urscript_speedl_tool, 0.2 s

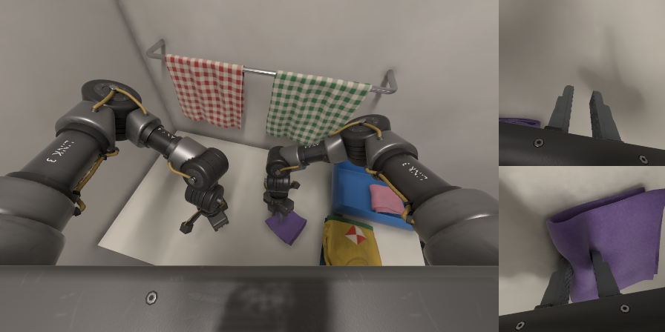R 117 739 253, 10 97 -24, 71 -24 -66, 27. L -111 626 199, 0 100 0, -57 0 82, 23. Base. Head 0 56. Camera 758, 0 83 56, 100 0 0

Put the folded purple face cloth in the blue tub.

speedl(in_tool([0.003, 0.010, 0.006, -0.01, 0.01, 0.00]), a=5) # right
rq_move(208) # right
speedl(in_tool([0.000, 0.000, 0.000, 0.00, 0.00, 0.00]), a=5) # left
rq_move(203) # left
set_base([0.000, 0.000, 0.00])
set_head([0.00, 0.00])
